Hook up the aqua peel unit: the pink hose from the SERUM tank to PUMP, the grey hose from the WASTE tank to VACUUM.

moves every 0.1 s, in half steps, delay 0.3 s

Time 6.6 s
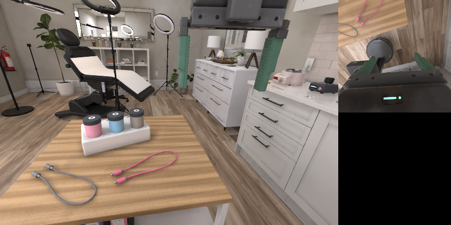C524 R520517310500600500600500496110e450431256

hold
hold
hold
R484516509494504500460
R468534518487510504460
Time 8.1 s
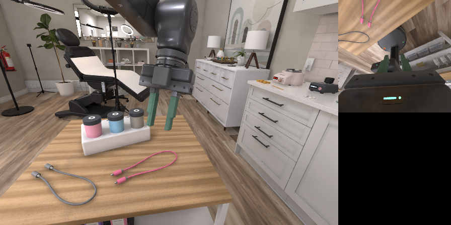C524 R494544326484593468594504465032e454440283

R437574547482528513500
R438574545482528513500
R438574545482530513500
R437574544484530512500
R444572537485528511500
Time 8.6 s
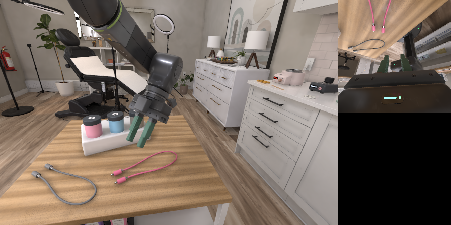C524 R475567340461581455579504439032e458456307

R455564530490526509500
R467550520493520507500
R478534509496514504500
R491516502499508501500
R499504499
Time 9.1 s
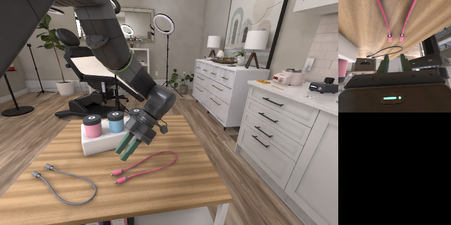C524 R461585350443570456562501421032e460475323

R499498499500500500500
R499498499
hold
hold
hold
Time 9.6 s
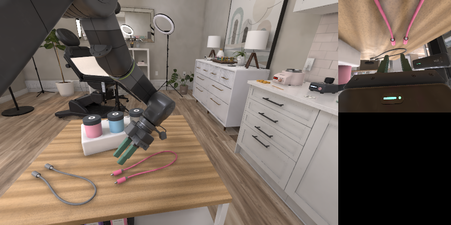C524 R459590352439567458557500418032e461479325

hold
R497498497
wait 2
R499498499
hold
R499504499
R497516497501500499500
R496528498504500496500
R496536498506498495500
R496538498504498496500
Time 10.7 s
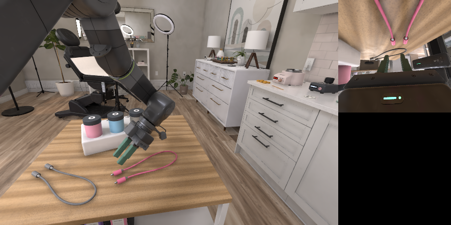C524 R458590351439567458557500418032e461479326

R494534497
R494528497
R496522496
R497512497
R497504497
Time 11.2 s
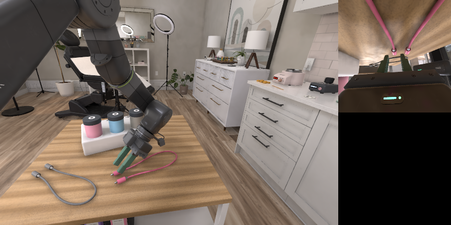C524 R458600351442570459558501418032e461483328

hold
R499498499
R499498499501500499468
R499498499
hold
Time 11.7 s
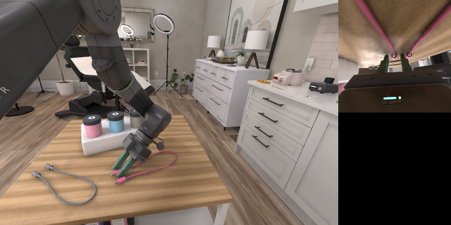C524 R457603351442570459557501418032e461486330

hold
hold
hold
hold
hold
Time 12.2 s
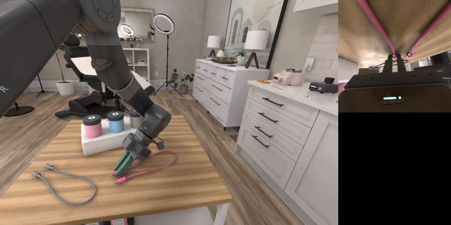C524 R457603351442571460558501418012e461485329

R497478497504498496500
R494456497509498492500
R486440497518494487500
R476434495524492481500
R469436496527492476500
R466442496527492476500
R463446498525492474500
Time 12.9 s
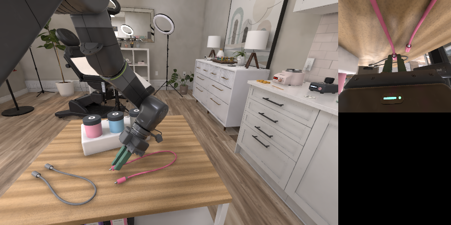C524 R456597351445575463559503419013e457475324

R460448504525492474500
R459448508525492474500
R460450512524494476500
R460450515522496474500
R459452521524496473500
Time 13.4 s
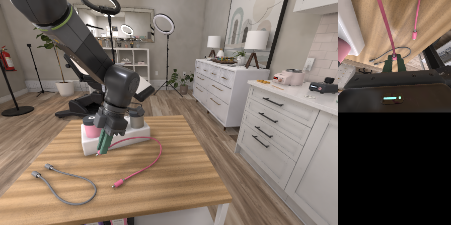C524 R446579350469594483567508426013e441452306

R461454525525496471500
R462454529523496471500
R464456535523498471500
R467460541524498473500
R469464547524498473500
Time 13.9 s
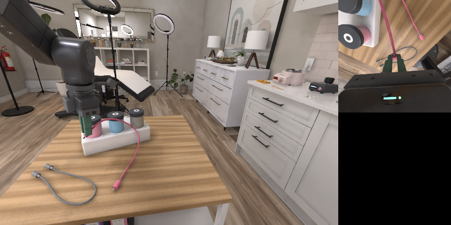C524 R435566356495600504573507432013e427441290

R473468551525500471500
R479476554525502471500
R486484559525502474500
R493496561525502474500
R497506557527504473500
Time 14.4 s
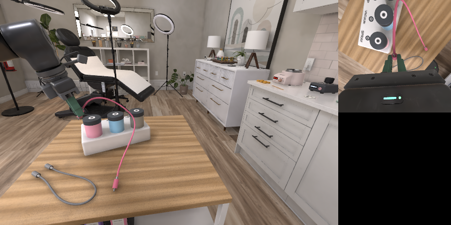C524 R427556366518595524575502434013e418439284

R502518547525504477500
R506528533522502480500
R508528517516502485500
R507522507512502492500
R504510502507500496500
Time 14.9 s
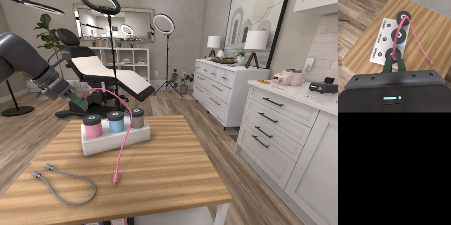C524 R423556384543578545573500431013e411445294

hold
hold
hold
hold
hold
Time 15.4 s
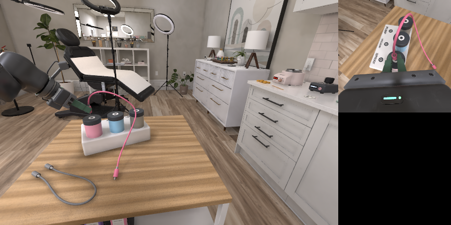C524 R424561387549569552572501431013e410450300

R503500497
hold
R501498499
hold
hold
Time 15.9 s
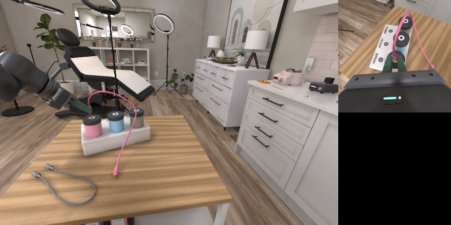C524 R424561387549570552572501431013e410450301

hold
hold
hold
hold
hold
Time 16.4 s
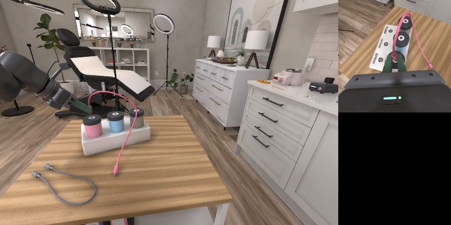C524 R424561387549570552572501431013e410450301

hold
hold
hold
hold
hold
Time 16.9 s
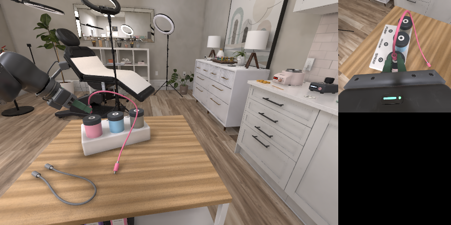C524 R424561387549570552572501431013e410450301

hold
hold
hold
R503504497501500499500
R504510499
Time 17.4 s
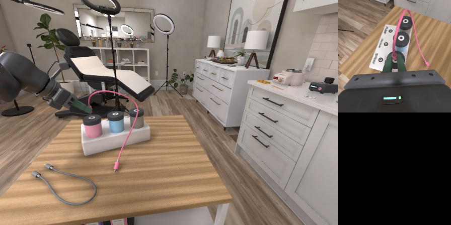C524 R424561387549570552572501431013e410450301

R504512499500500497500
R501510499
R500508497
R500508497
R501512499
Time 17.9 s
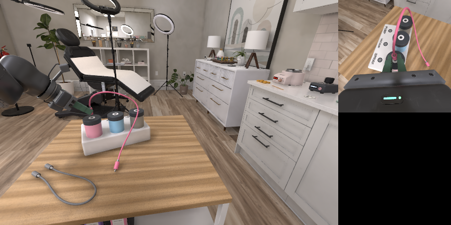C524 R425563387550569552572500431013e410451302

R501516499
R501520499
R501522499
R501524499
R501520499
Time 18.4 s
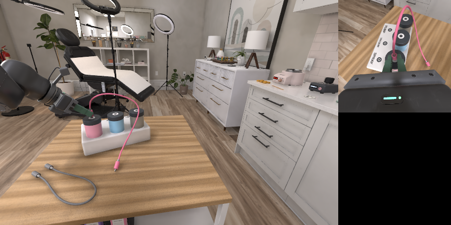C524 R425565387551568553572500431013e409453304

hold
hold
R501512499
R501506499
R501500499
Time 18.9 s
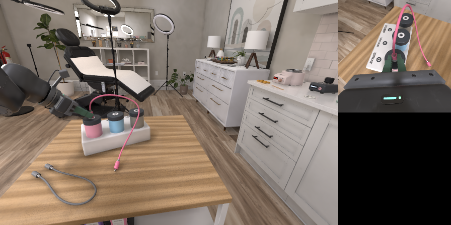C524 R425566387552567554572500431013e409454305

R501496499
hold
hold
R500496497501500501519
hold
